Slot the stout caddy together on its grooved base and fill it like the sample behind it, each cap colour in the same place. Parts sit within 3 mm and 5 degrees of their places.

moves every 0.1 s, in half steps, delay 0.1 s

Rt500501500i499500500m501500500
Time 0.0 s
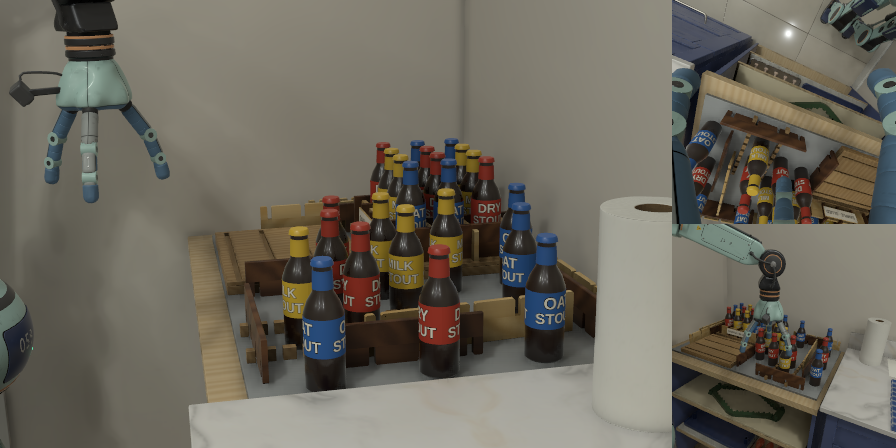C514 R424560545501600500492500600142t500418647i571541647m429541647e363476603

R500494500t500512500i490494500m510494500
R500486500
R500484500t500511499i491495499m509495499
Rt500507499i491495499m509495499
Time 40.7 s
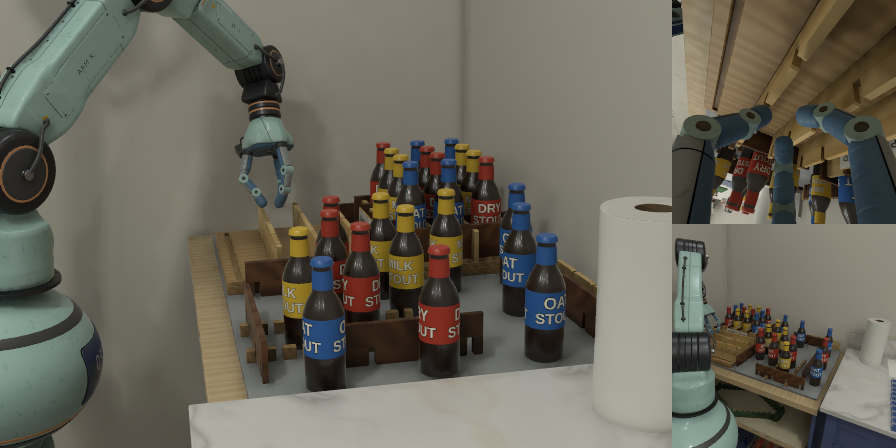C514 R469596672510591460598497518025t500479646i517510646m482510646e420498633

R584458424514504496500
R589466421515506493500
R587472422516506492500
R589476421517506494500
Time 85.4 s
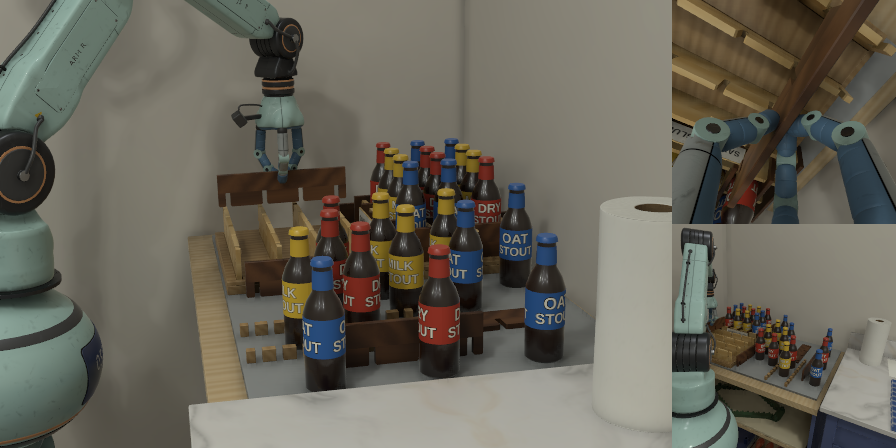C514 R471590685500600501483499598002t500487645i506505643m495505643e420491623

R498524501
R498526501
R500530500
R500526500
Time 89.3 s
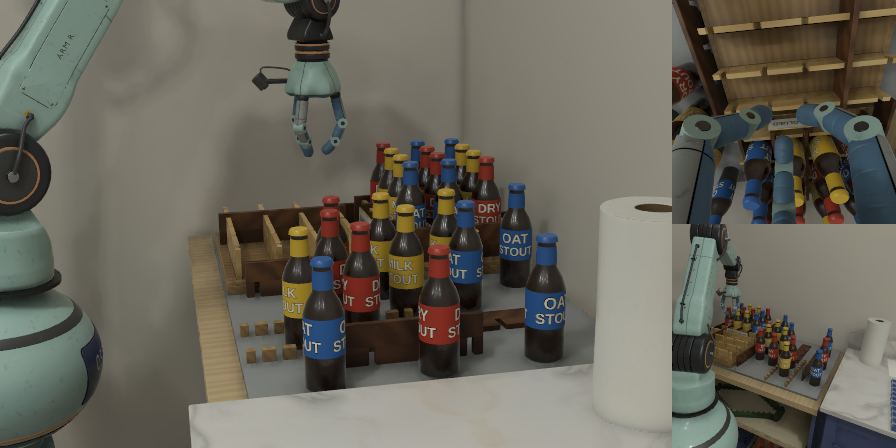C514 R489572657499600503547498588025t500480646i518510647m482511647e422485607

R545502431497562499500
R543504431497562499500
R542504434498562501500
R542502434498562501500
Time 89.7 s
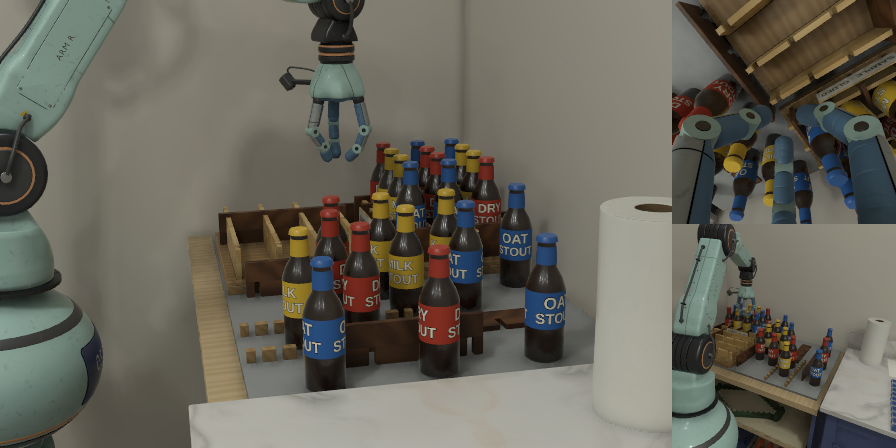C514 R499572642499600502582500557025t500480646i518510647m482511647e425485602

R542502434497562499500
R542502434497562499500
R541502437498562501500
R542502434500562500500
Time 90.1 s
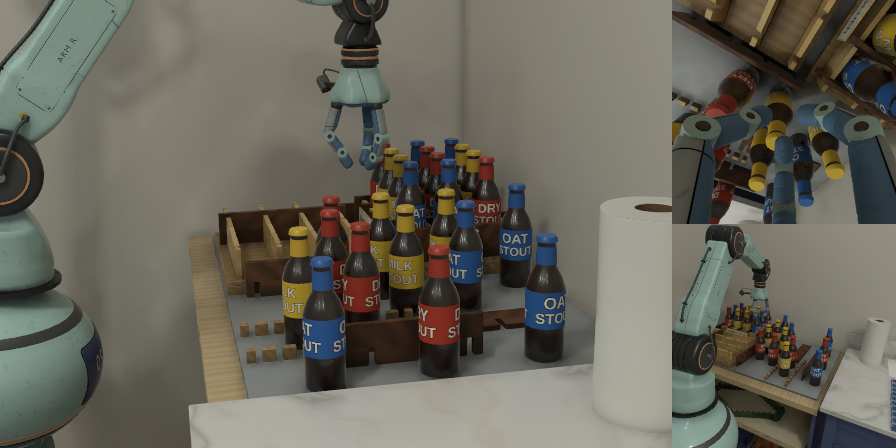C514 R508572627499600502599501513025t500480646i518510647m482511647e430487598

R542502434499562498500
R541502432497562499500
R543504431497562499500
R547504430497562499500
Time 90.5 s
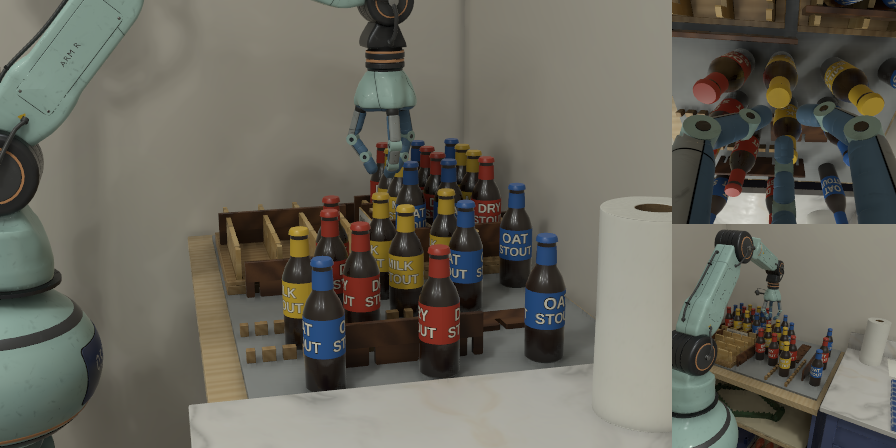C514 R518573613500600502594501467025t500480646i518510647m482511647e435490593

R546506428498562501500
R547512425500562500500
R549522420499562498500
R552532418497562499500
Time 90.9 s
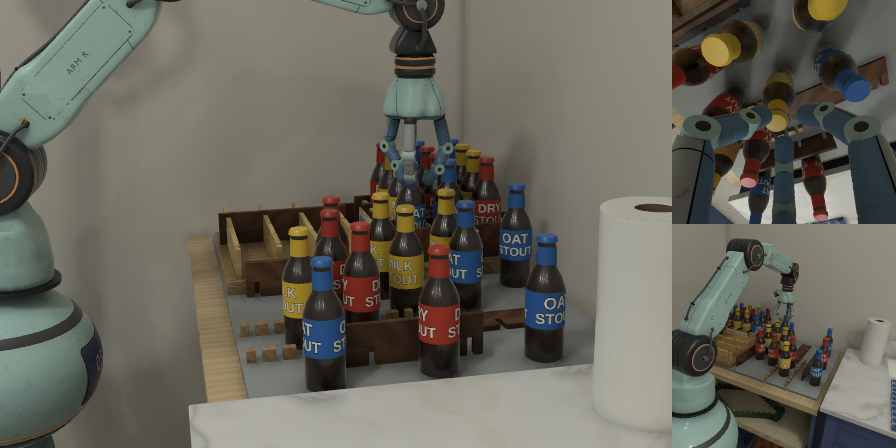C514 R528574597500600501568501427025t500480646i518510647m482511647e443496587

R551552421497560499500
R548578427499556498500
R535596446499542498500
R520608471499520498500
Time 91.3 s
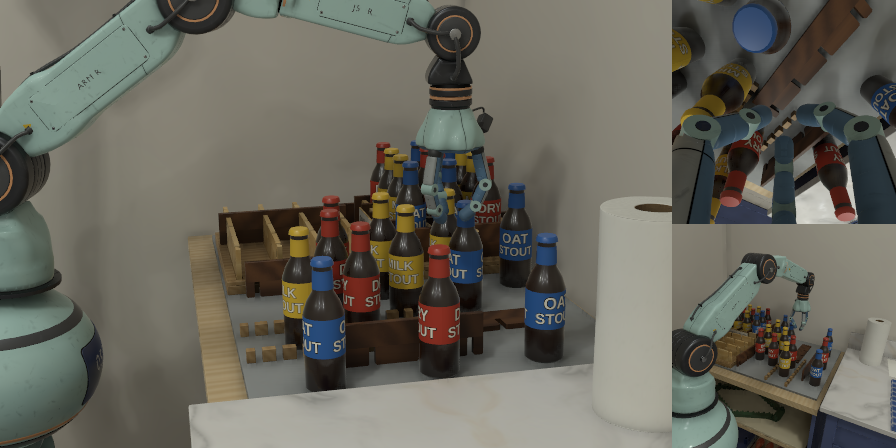C514 R539585580500600501529501404025t500480646i518510647m482511647e454508580

R507602490499506498500
R501584497
R500564500
R500548500
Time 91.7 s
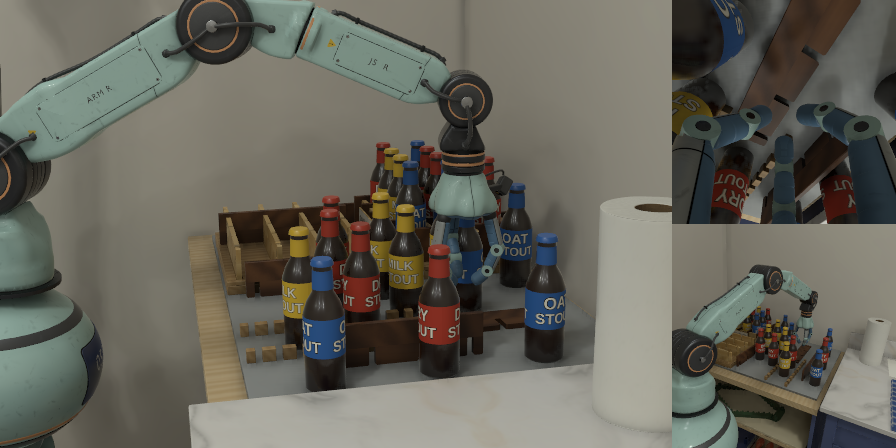C514 R542607576500600501520500402025t500480646i518510647m482511647e459517578

R499530503
R498514501
hold
hold
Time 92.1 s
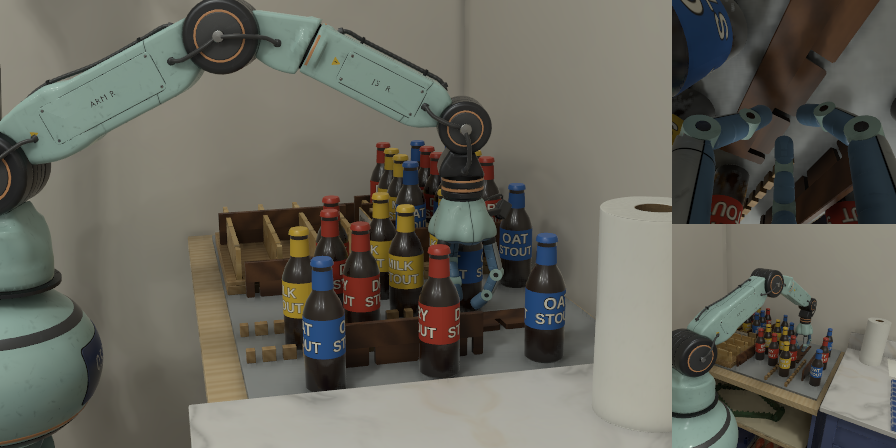C514 R542614576501600500520500402025t500480646i518510647m482511647e461519578

hold
Rt500488500i510506500m490506500
Rt500476500i520512500m479512500
Rt500468500i527516500m473516500
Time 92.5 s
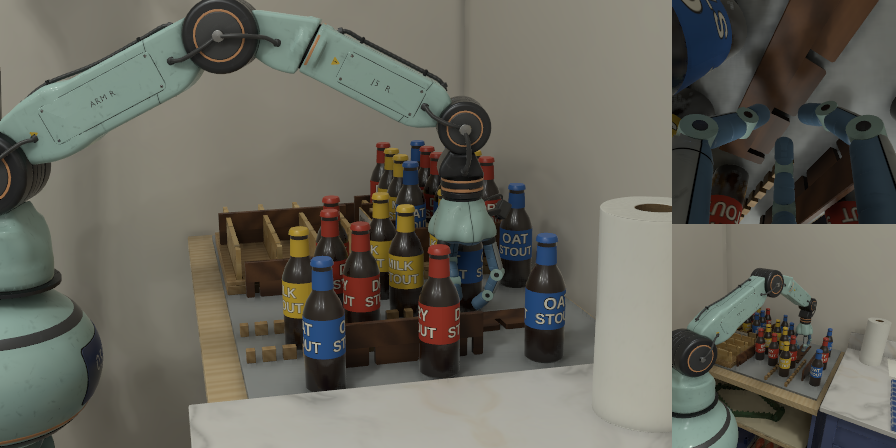C514 R542614576501600500520500402035t500474646i522513647m478513647e461519578

Rt500477500
hold
hold
hold
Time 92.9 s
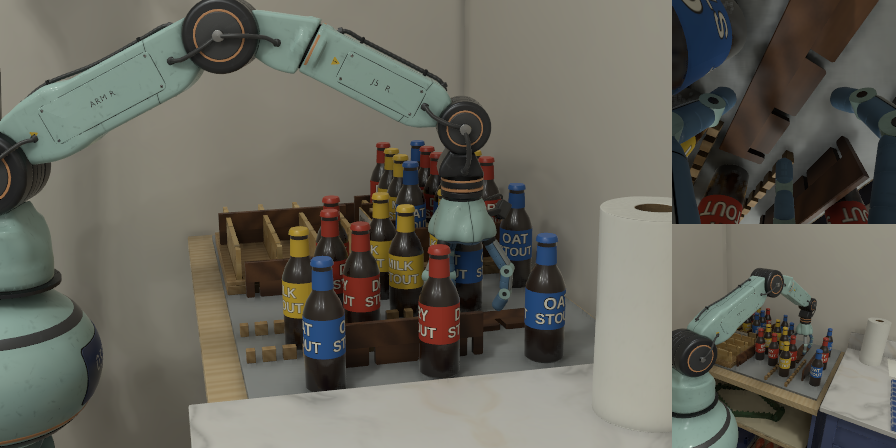C514 R542614576501600500520500402089t500447647i546526647m455526647e461519578

hold
Rm499500500
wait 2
R500512500
R501526497
R501534497
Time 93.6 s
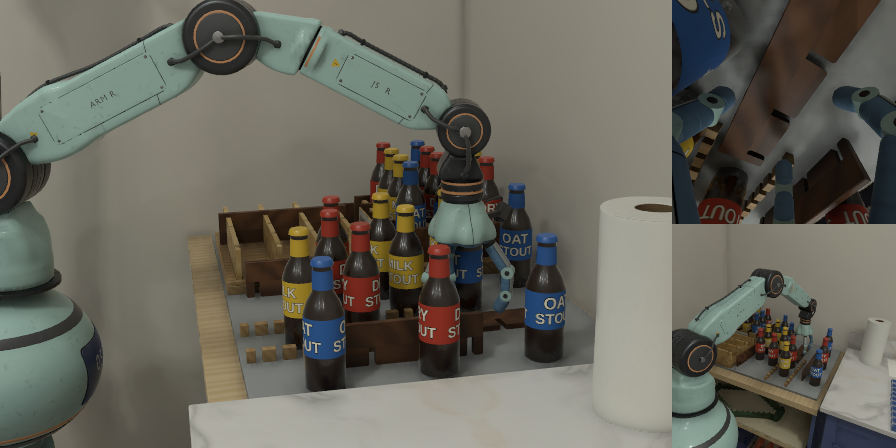C514 R542616576501600500520500402091t500446647i546527647m453527647e461519578

R499534498
R498530501
R500524500
R500514500
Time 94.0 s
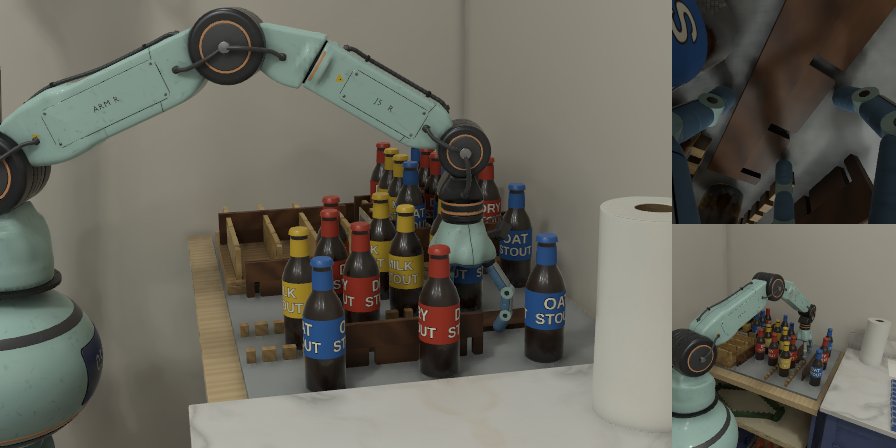C514 R542622575501600500520500402091t500446647i546527647m453527647e463523578

hold
hold
Rt500512500i490494500m511494500
Ri489494500
Rt500512500
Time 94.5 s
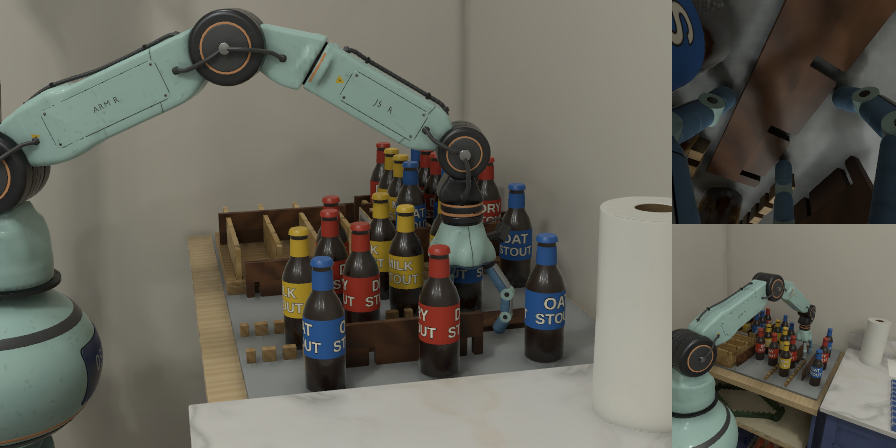C514 R542623575501600500520499402090t500448647i546526646m453526646e463523578

Rt500496500i498499500m511494500
Ri501500500
Rm510494500
Rm510494500
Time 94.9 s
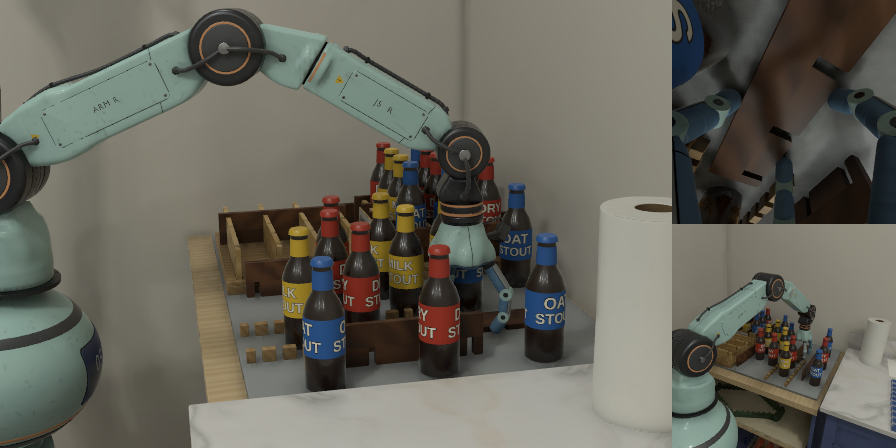C514 R542623575501600500520500402083t500450647i543524647m457525647e463523578

Rm510494500
Rm510494500
hold
Rm510494500
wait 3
Rt500504500i495498500m505497499
Rt500509499i488494499m512493498
Rt500515498i481490497m519489496
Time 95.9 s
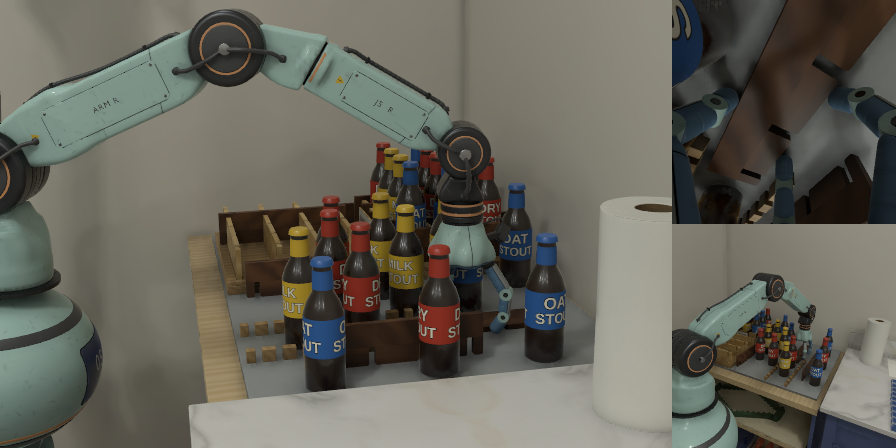C514 R542623575500600499520499402082t500450647i544524646m459524647e463523578

Ri481490497m519489496
Rt500516497i482489496m518488495
hold
Rt500516497
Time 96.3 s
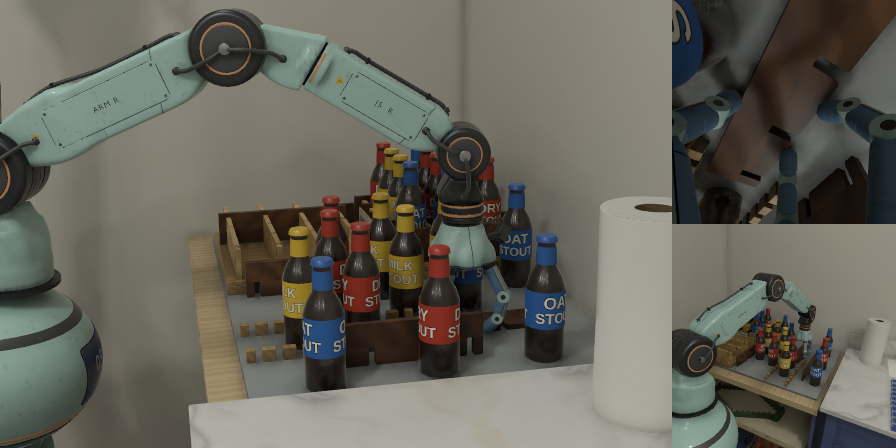C514 R542623575501600500520500402065t500452646i530522645m472522645e463523578

hold
hold
R501500502
R501492502
R500480500
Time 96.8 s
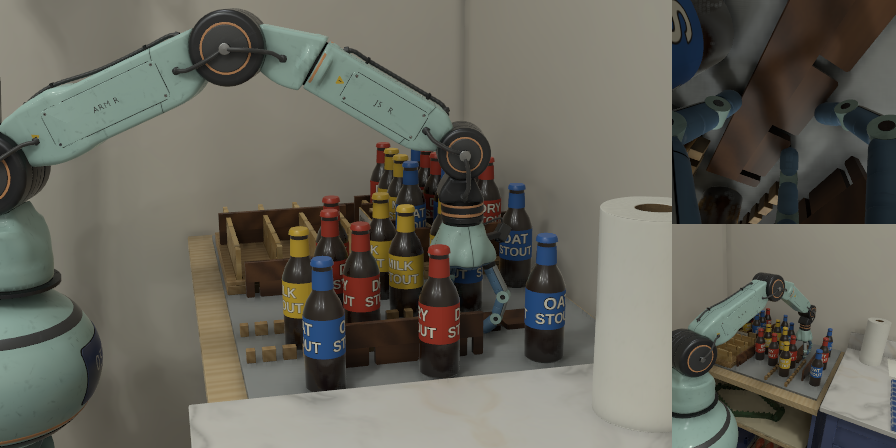C514 R542622575501600500520500402060t500453646i527521644m475521644e463523578

R498474501t500509499i500494500m501493500
R500468500t500508499i500496500m500495500
R500468500t500509499i499495500m501494500
R500480500t500510499i498495499m502494499
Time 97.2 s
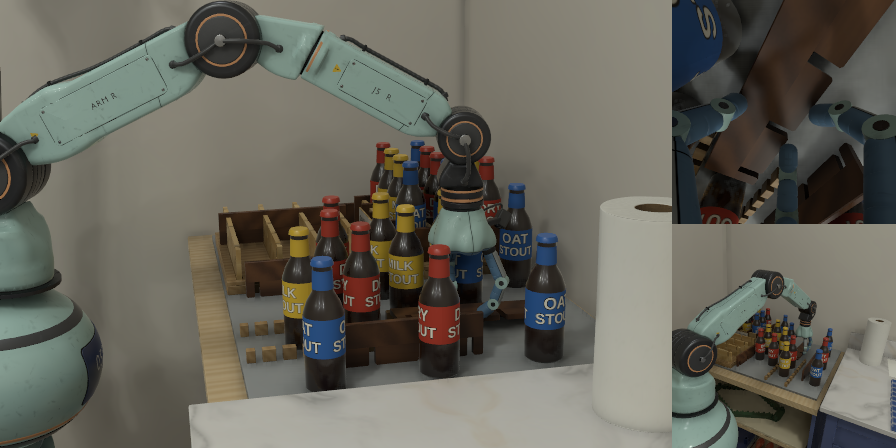C514 R542617575501600500520500402052t500457646i525518644m477518644e462521578

Rt500511498i497494498m504493498
hold
hold
R500484500
R500464500
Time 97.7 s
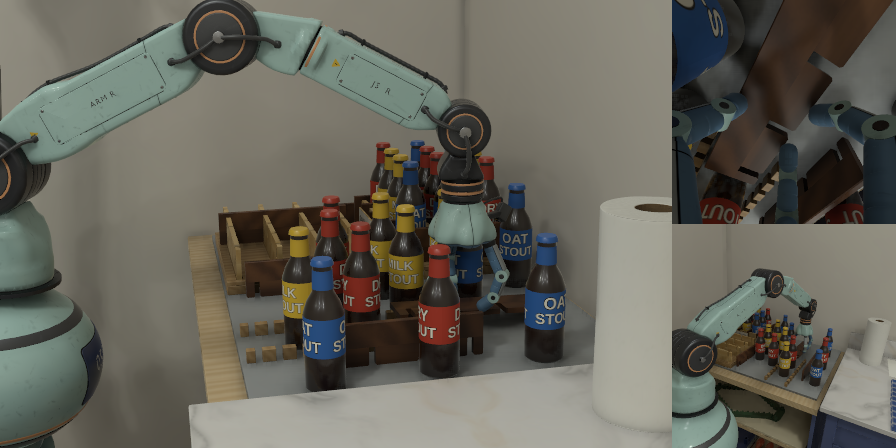C514 R542615575501600500520500402052t500457646i524518644m478518644e461519578

R500440500t500512498i491494498m509493497
R500422500t500510498m508495498
R500422500t500497503i508504505m490506505
R498458501t500493504i512507505
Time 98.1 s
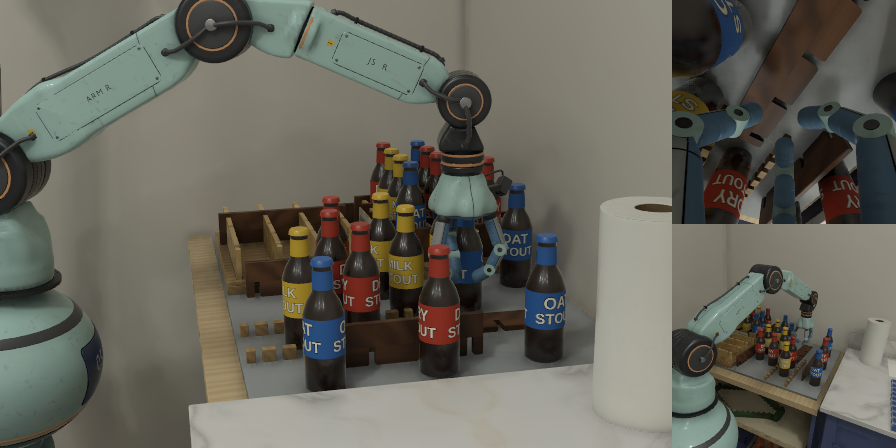C514 R542602575501600500520500402026t500474643i517510642m485509641e458515578

Rt500493503
Ri505503501m494503501
hold
R500500500t500492500i507504500m492504500
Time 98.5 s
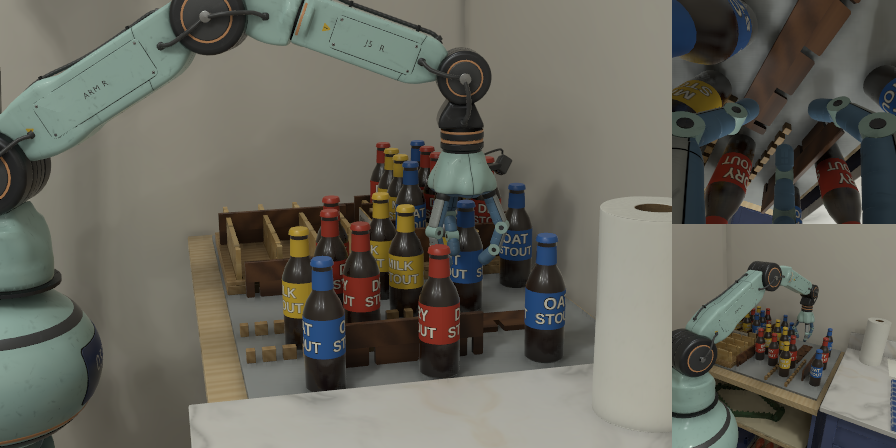C514 R542597576501600500520500402048t500467647i528516646m473516647e457513578

R500498500t500480500i517510500m482510500
R501506497500502500500t500480500i518510500m482510500
R501530497500504500500
R501552497500506500500
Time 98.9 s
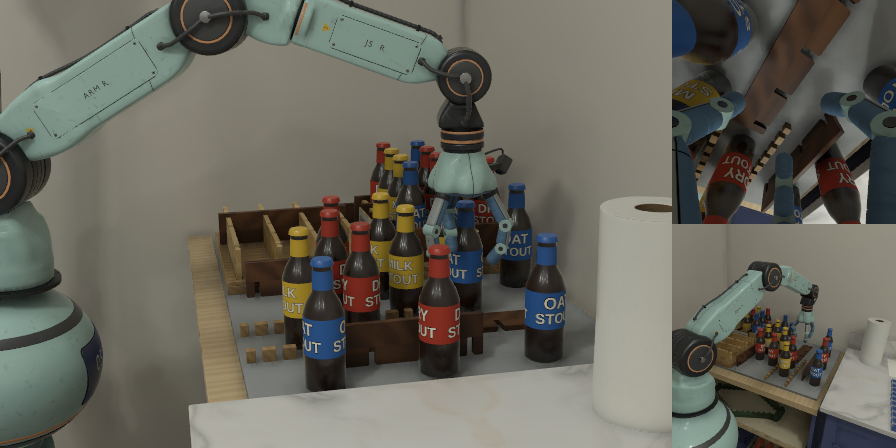C514 R542597575501600500520500402079t500451647i541524647m459524647e457513578

R500560500500506500500
R500558500500504500500
R500548500500502500500
R500534500
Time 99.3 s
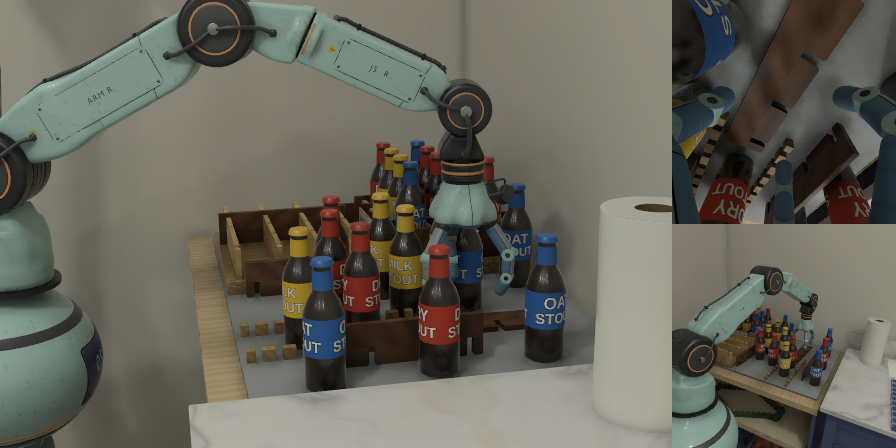C514 R542609575501600500516500401091t500446646i547527647m453527647e460517578

R500516500
R500504500
hold
hold
R499512498
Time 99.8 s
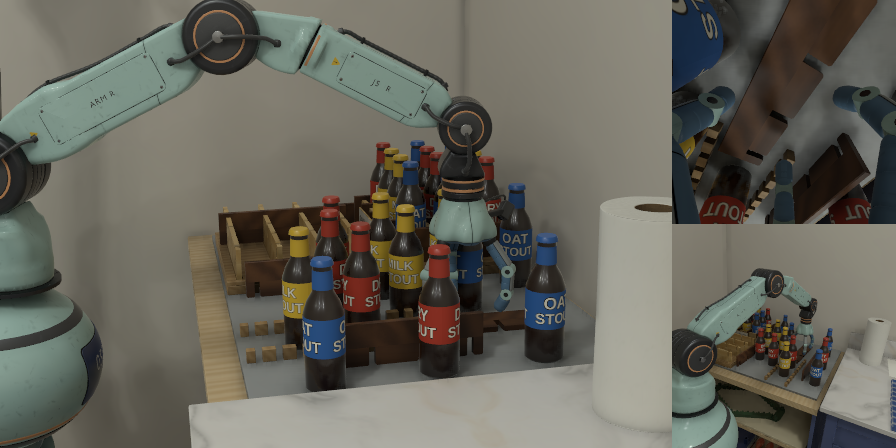C514 R542614575501600500515500401091t500446646i547527647m453527647e461519578

R499526498
R499534498
R500534500
R500532500
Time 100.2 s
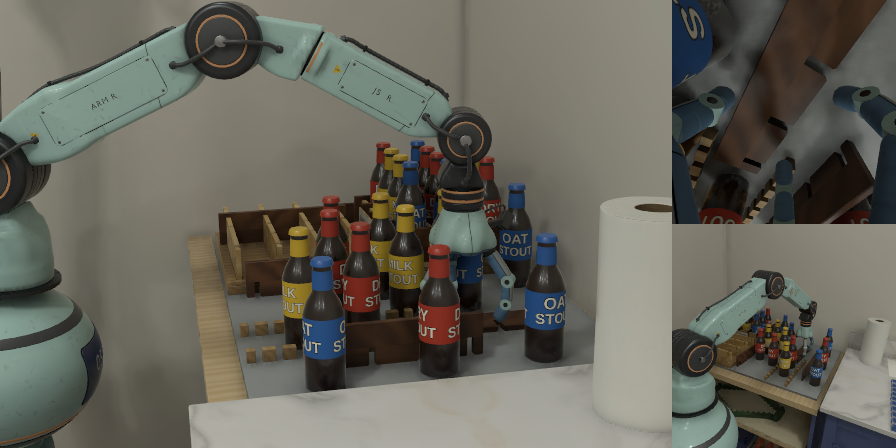C514 R542618575501600500515500401092t500446646i547527647m453527647e462521578

R500524500
R500512500
hold
hold
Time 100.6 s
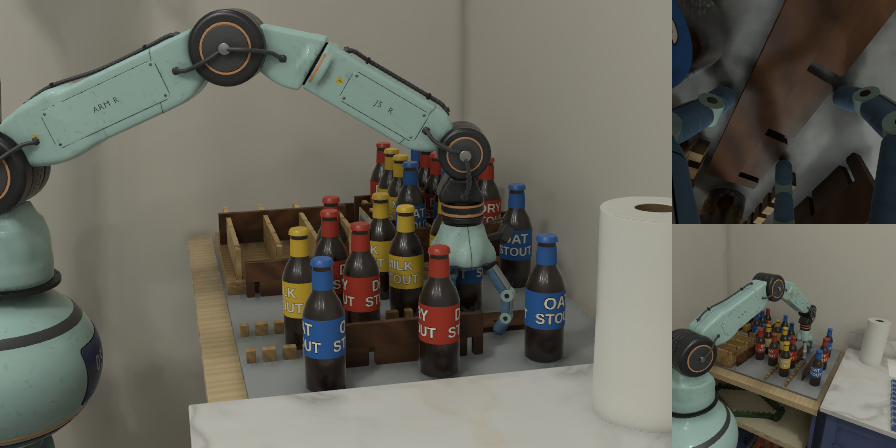C514 R542623575501600500515500401092t500446646i547527646m453527646e463523578

Rt500512500i489494500m511494500
hold
Rt500512500
Rt500497500i500501500m511494500
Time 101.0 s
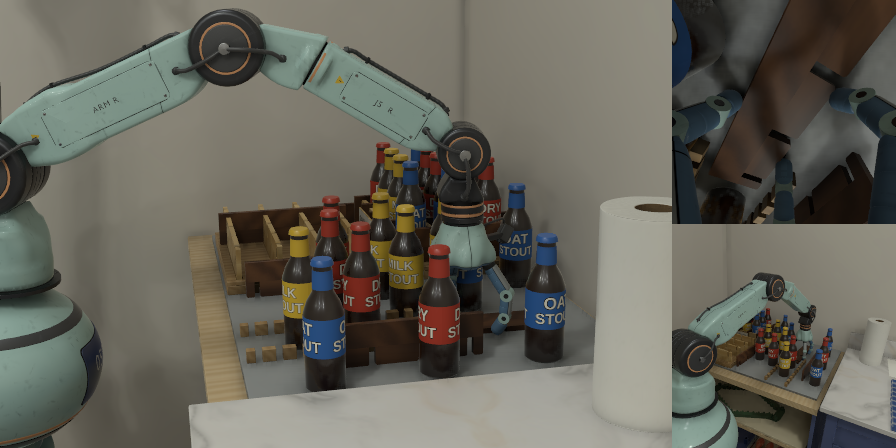C514 R542623575501600500515500401083t500453647i543525646m456526646e463523578

Ri501500500
hold
Rm510493500
Rt500499500
Rm510494500
Rm510494500
hold
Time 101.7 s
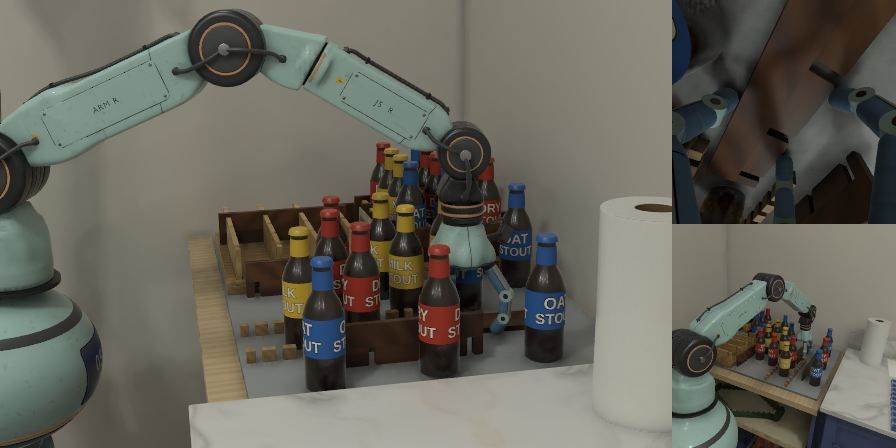C514 R541623574500600499516499401083t500449647i544524646m460524647e463523578

hold
Rm510494500
hold
Rm504497500
Rt500504500i494498500m505497499
Rt500508499i489495499m510494498
Rt500510499i487493499m513492497
hold
Rt500511499i489492499m512492498
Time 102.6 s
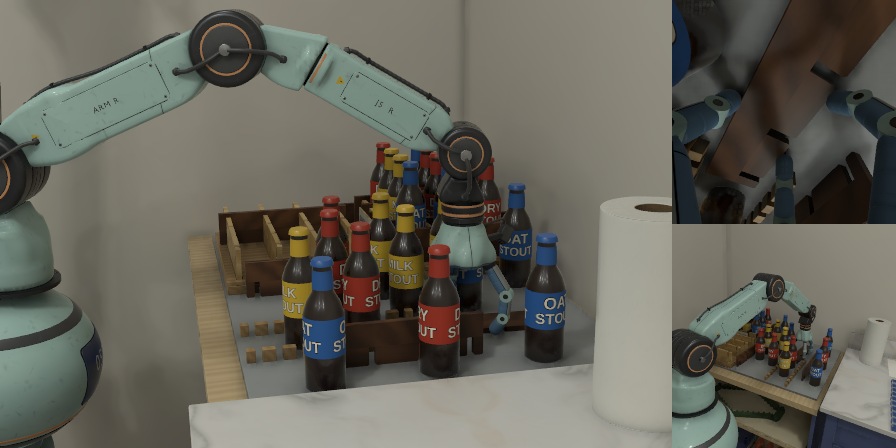C514 R542623575501600500515500401077t500452647i540524646m462523646e463523578

Rt500512499i489491499m507492499
Ri489492498m508492498
Rm508492498
R498508501
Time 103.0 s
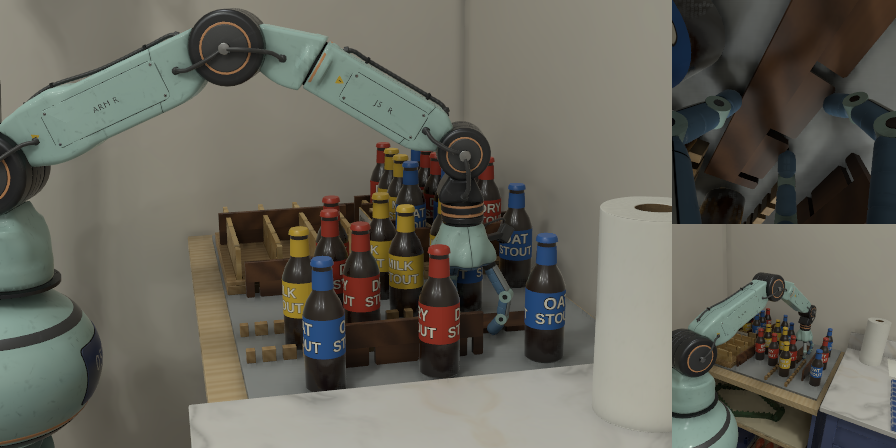C514 R542623575501600500515500401072t500452647i538524646m467522646e463523578

R498510501
R500510500500500500500
hold
R501504502499500503500
R501496502499500507500
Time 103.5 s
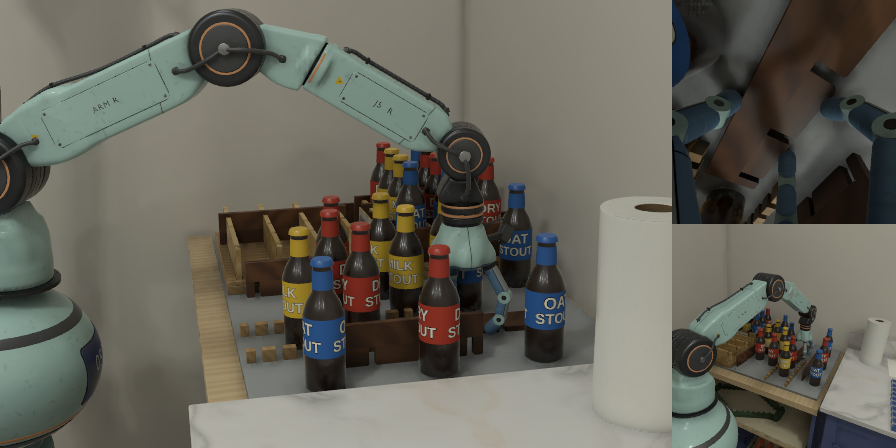C514 R542623575501600500515500401069t500452647i534523645m468522645e463523578

R502486499498498510500
R503480496498494510500t500509498i496494499m504493499
R507484490498484510500t500502500i501498501m499497501
R512490483500472504500t500506499i496497500m504497500
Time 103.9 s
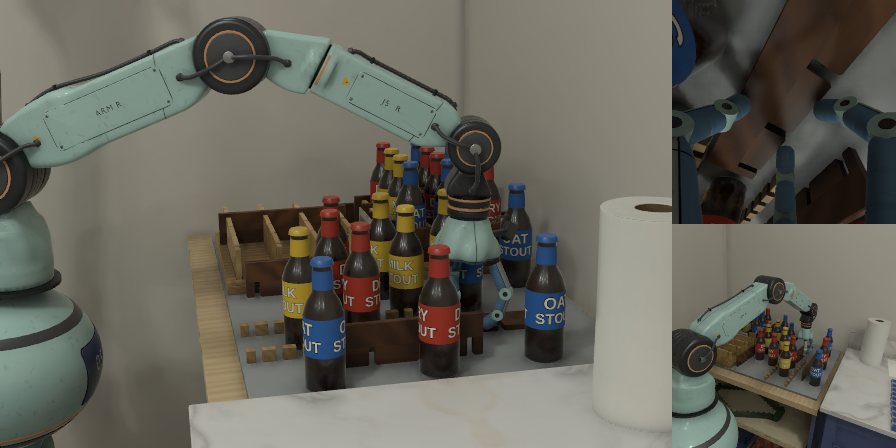C514 R542620574495600499517500401053t500461646i530518645m474516644e464526578

R514498478500466500500t500507500i495496500m505497500
R511502482500472500500t500503501i499499502m498501502
R507502490500486500500i503501502m496502502
Rt500501500i498499500m500500501
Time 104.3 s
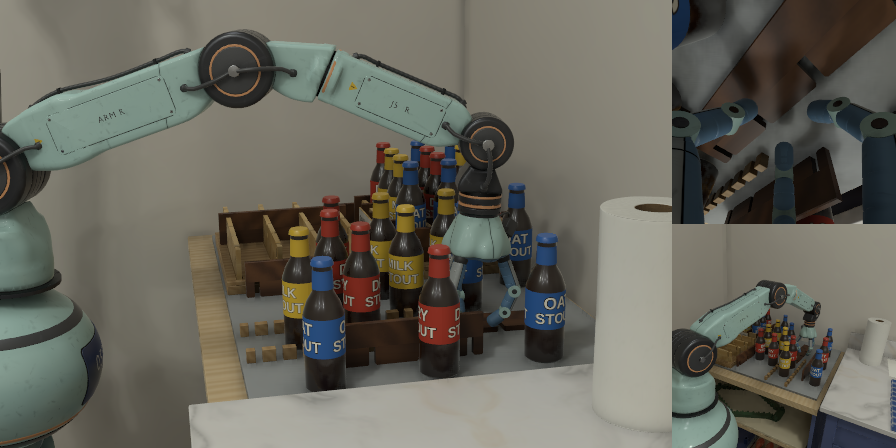C514 R545619571493600498537500407045t500467646i527515645m476514645e466531577

Rt500502500i501500500m498501500
R500500500t500499500i503502500m495503500
R501500502502512499500t500485500i514508500m484509500
R500498504503528496500i514508500m485509500
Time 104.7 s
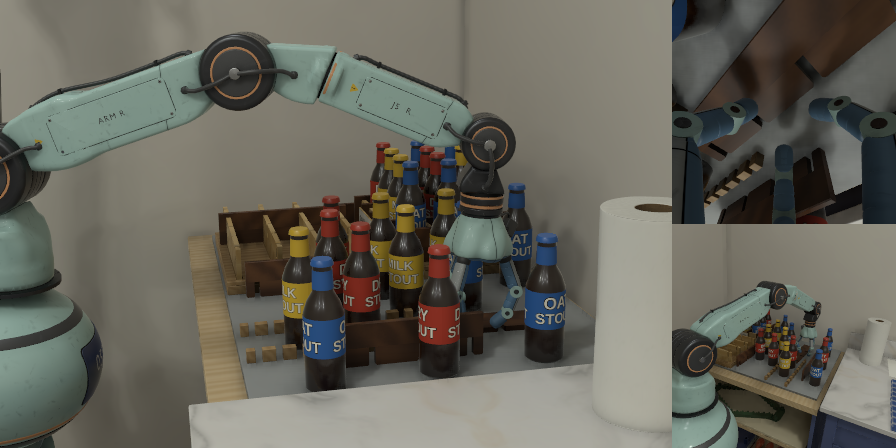C514 R545619570494600498538500407052t500465646i529517646m471517646e466531576

R502498508503548496500t500488500
R501496511504564494500m495503500
R501498513506576493500
R501496513507580492500
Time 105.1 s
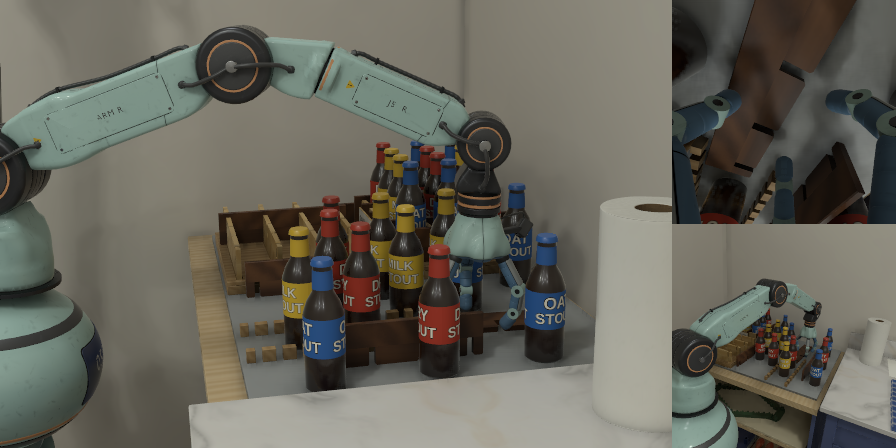C514 R545618572498600502499502400080t500451646i542524646m458524646e465529576

R501496513507580490500
R500496515505582491500
R501496517506582493500
R503496516507582492500
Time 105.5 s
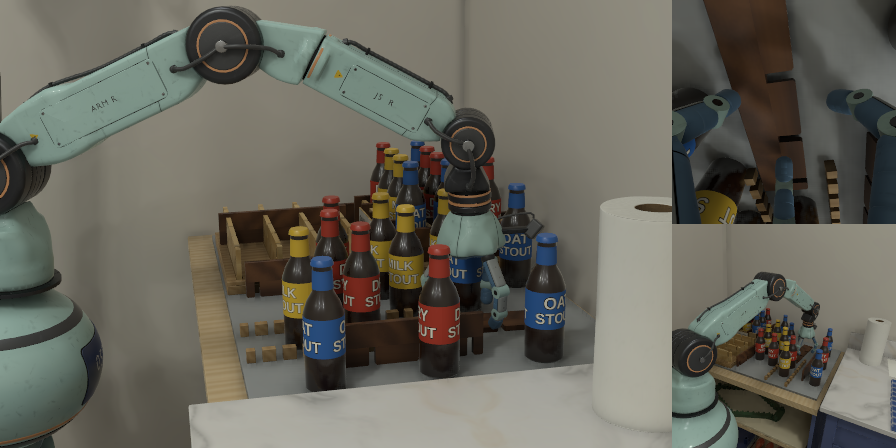C514 R546618576507600506442509419081t500451646i542524646m458524647e462522576

R501496513507578492500
R501496513506578493500
R501498513504566494500
R502498510504548494500
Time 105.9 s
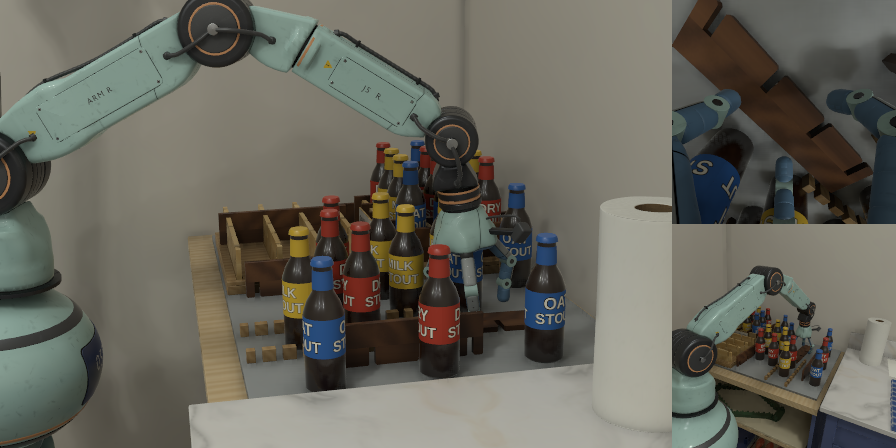C514 R547617578516599505408516466081t500451646i542524646m458524647e459517578

R500498504503530496500
hold
R500500500
hold
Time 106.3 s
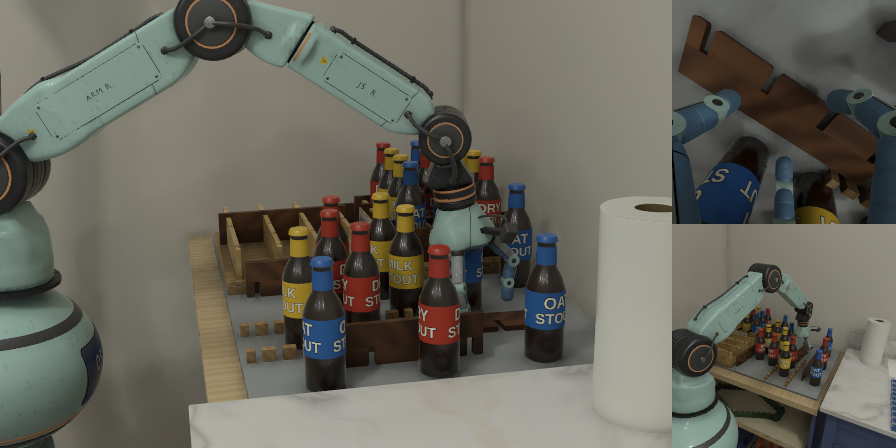C514 R547616579518598503403519483081t500451646i542524646m458524647e458515579

hold
R500510500
R500522500
R501528502499500503500
R498528501
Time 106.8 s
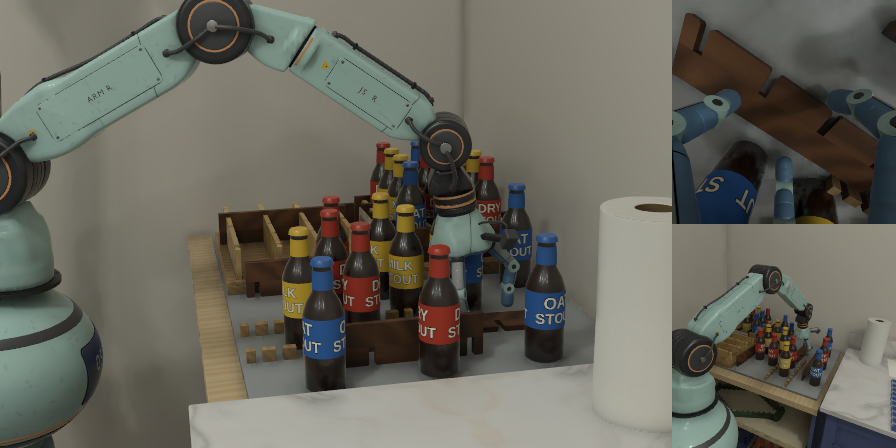C514 R547619579518598503403519483081t500451646i542524646m458524647e459516579

R498518501500500500500
R500510500
R500510500
Ri500501501
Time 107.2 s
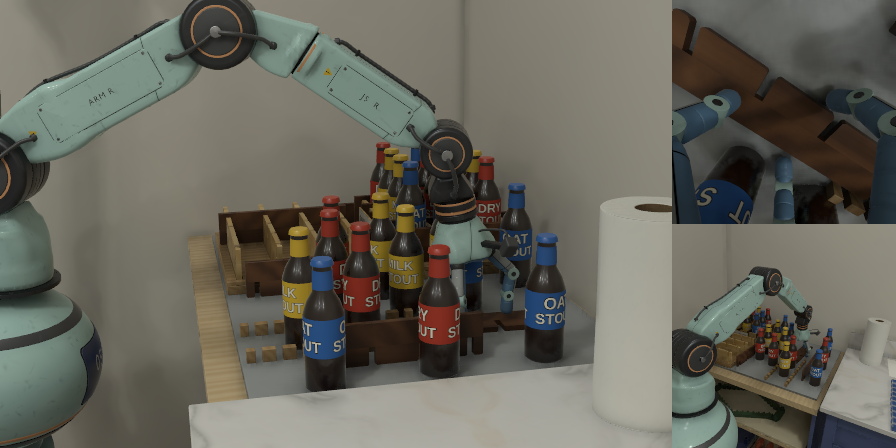C514 R547621580517598503403518483081t500451646i542524646m458524646e460518580

Rt500502500i498500501m502499501
Rt500505501i495498501m505498501
Rt500505500
Rt500505500
Rt500505500m505498500
